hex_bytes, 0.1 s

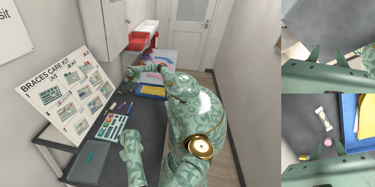R -92 856 1212, 0 100 0, 97 0 -23, 42. L -40 764 412, 2 100 2, 84 -2 53, 50. Base. Camera 887, 0 60 80, 100 0 0

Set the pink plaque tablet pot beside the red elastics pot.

80180381F8008008009EA8008008008008008008B5800800800
